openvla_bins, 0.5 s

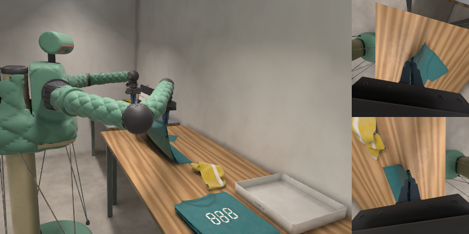R -60 32 1504, -4 97 23, -90 6 -43, 4. L -333 -111 2060, -4 97 23, 90 -6 43, 5. Base. Camera 644, 5 -97 -23

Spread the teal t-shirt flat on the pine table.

123 90 112 128 128 128 5 120 89 117 128 128 128 14 128 128 128
